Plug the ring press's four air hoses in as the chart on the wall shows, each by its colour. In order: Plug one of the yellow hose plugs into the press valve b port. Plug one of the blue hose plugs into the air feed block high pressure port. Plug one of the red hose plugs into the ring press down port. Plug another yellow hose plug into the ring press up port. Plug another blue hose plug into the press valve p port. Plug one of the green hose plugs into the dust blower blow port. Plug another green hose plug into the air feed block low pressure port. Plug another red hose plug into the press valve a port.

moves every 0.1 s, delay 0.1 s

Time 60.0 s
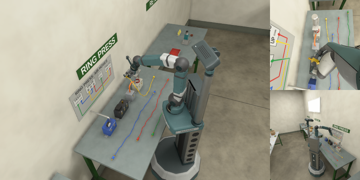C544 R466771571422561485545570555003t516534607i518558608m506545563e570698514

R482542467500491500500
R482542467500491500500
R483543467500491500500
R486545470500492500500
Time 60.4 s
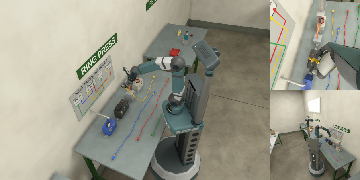C544 R460788557425561475538570560003t516534607i518558608m506545563e564698518

R492547473500493499500
R500550477499495498500
R506552481499496497500
R509553483499497497500
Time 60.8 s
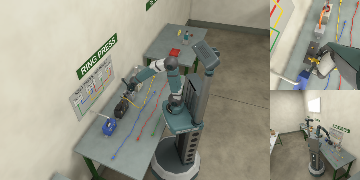C544 R458809546429563468533570563003t516534607i518558608m506545563e553699521

R510553485499497497500
R510552485499497497500
R510552485499497497500
R510551485499497498500
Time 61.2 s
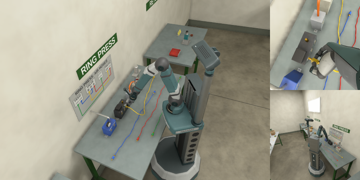C544 R462831540433565464533570564003t516534607i518558608m506545563e539703524

R510549486499497498500
R508542489499497498500
R506532491499498498500
R503517495t503520486i506474479
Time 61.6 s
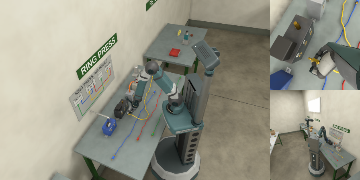C544 R466850534437567461533569565003t516534607i518558608m506545563e522711527

Rt503517488i505477482m500500499
Rt503513491i505480485m500500498
Rt502509493i504483488
Rt501505495i503486491
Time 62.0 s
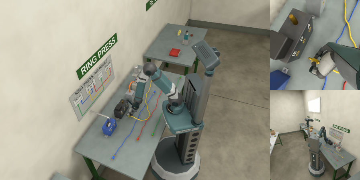C544 R467852534437567460533569564003t517533607i518558608m506545561e518714528

hold
hold
R494499503500499500500m500500501
R487499506
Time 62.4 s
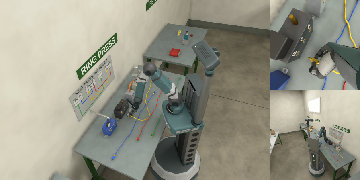C544 R467852534437567460533569564004t518532607i518557608m506545561e518714528

R484500508501499499500
R485501507
R491500504
R497500502
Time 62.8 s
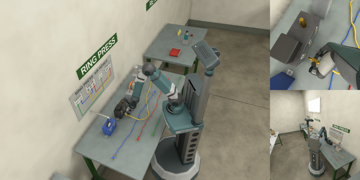C544 R460853536438568460533568565004t518532607i518557608m506545562e516715529

hold
hold
hold
R498500501
R496500501
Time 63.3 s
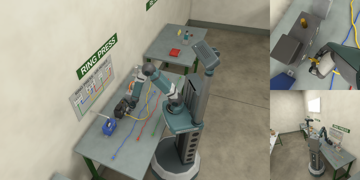C544 R460853537438568460533568565004t518532607i518557608m506545562e516716529

R495500502
R496500502
R496500502
R496500502
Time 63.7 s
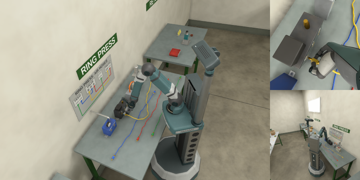C544 R458853537438568460533568565004t518532607i518557608m506545562e515716529

R497500502
R497499502
R498499502500500501500
R497500502
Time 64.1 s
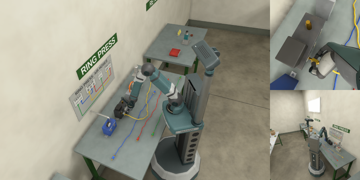C544 R457852538438568460533568565004t518532607i518557608m506545562e515717529

R498500501500500501500t500508494i503485490m500500501
R498500501t501511493i504483489
Rt501514491i504481486
Rt502516489i505479484
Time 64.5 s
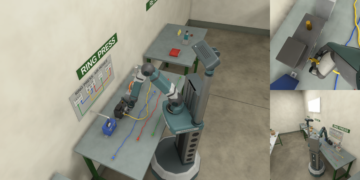C544 R457853538438567460532568566004t517533607i519557608m506545563e515717530

Rt502519487i505477482
Rt503521486i506475480
hold
hold
R497500501500500501500t503521485
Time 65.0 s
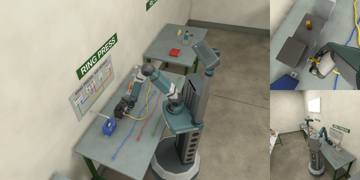C544 R457853538438567460532568566003t517533607i519557608m506545563e515717530

R496500502501500502500
R495500502
R495500502
R494499502
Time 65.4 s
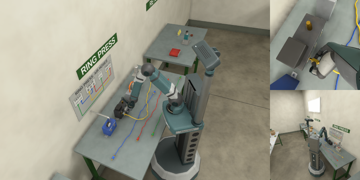C544 R456853538437567460531568566003t517533607i518558608m506545563e514717530

R493499503
hold
hold
hold
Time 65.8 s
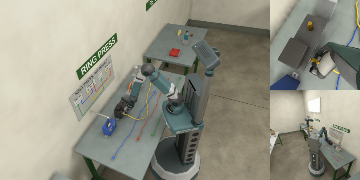C544 R455853539437567461531568566003t516534607i518558608m506545563e514717530

hold
hold
R495499502
R494499502
hold
R494499502
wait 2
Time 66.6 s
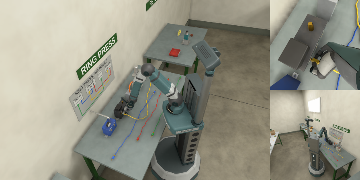C544 R455853539437567461531568566003t516534606i518558608m506545563e514717530

hold
R497499501t502512494i503485491
R499500500t501500500i500499500
R500500499t500498500i500502500
Rt500495501i499503500
Rt500492499i499509499m500499503
